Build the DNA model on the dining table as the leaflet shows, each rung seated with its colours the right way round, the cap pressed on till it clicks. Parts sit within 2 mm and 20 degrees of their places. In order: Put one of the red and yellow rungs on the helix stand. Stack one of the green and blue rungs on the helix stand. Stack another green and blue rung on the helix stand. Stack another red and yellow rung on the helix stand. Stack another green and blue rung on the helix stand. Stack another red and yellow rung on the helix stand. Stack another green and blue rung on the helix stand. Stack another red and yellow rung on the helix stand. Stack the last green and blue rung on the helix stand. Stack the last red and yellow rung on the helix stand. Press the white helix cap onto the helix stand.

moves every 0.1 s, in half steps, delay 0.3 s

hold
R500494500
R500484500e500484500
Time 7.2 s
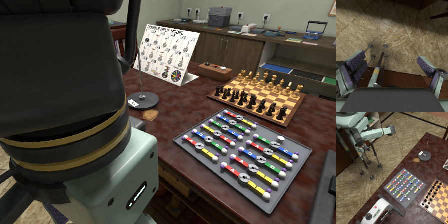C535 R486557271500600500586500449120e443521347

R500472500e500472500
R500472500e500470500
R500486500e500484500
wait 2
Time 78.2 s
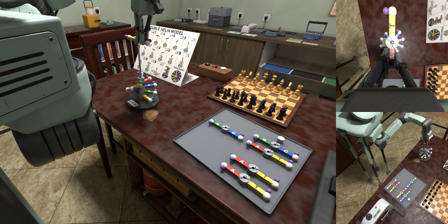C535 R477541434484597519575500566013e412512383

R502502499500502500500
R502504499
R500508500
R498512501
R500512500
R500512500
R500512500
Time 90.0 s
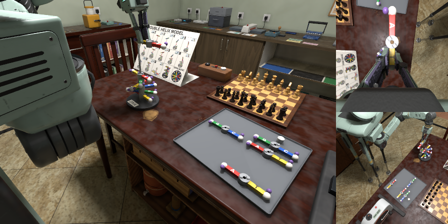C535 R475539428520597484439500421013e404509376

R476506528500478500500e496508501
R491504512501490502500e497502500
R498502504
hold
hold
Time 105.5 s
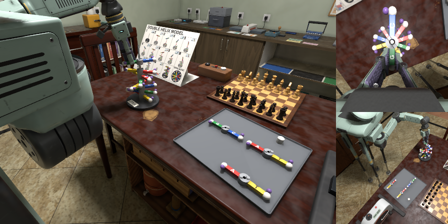C535 R462564438523597510539500408013e387525369

R500504500
hold
hold
R500500500498500501513
hold
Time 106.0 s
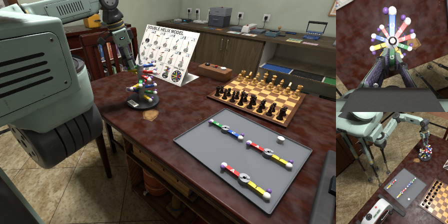C535 R462568438523597510539500408013e386527368

hold
hold
hold
hold
R498498501
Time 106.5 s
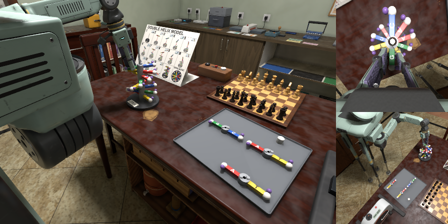C535 R462568437523597509539500408026e386527369

R497492500
R497480492
R500468483
R509462466500502500503
R525462444
R546474425500506500500
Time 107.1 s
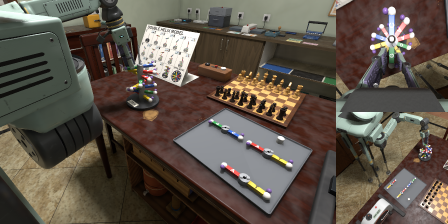C535 R461566437523597509539500408026e386526368

R569488416500512500500e503488498
R587508420500520500500e513498518
R600526427499528498500e529504538
R606536435499534498500e543504550
R610540437497536500500e553510560
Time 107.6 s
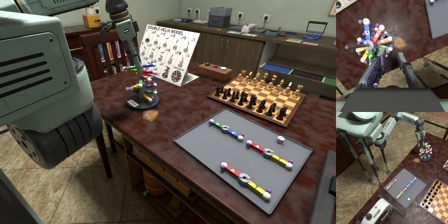C535 R472559420523597509533501406029e385521365

R613540438500538500500
R613540438499538498500
R613542438499538498500
R610540440499536498500e588510561
R612540439502538499500e598516561
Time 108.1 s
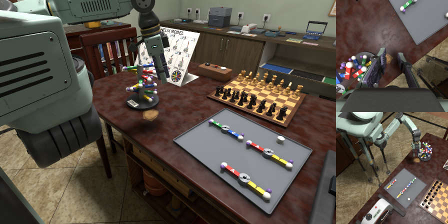C535 R500569403524597501504500400029e397522377

R612540439500538497500
R610540440499536498500
R610540440499536498500
R611540442502536499500
R611540442500536497500e624528525
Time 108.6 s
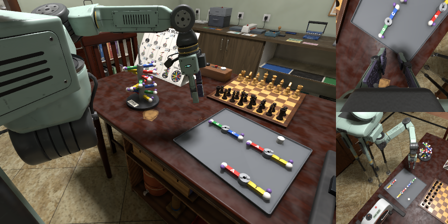C535 R528579387523597493471500404029e421524393

R610540440500536497500e625534516
R611540442500538497500
R605538444502536499500
R596534451500532500500
R574528462499524498500
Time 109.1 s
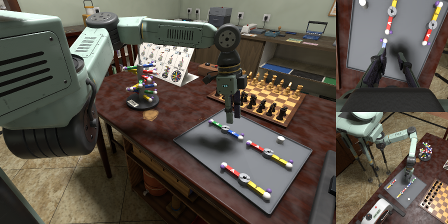C535 R557590372520597485441500419029e453530400

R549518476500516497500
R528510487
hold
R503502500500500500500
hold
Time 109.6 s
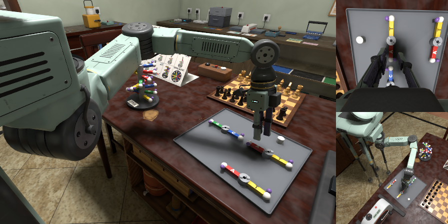C535 R576597361516597481424500434029e478535398

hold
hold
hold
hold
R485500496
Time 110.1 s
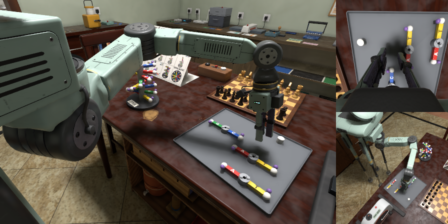C535 R577597361516597481424500435029e480536397

R467500490
R444498482
R434498475500498500500
R438500477
R455500484e463502508
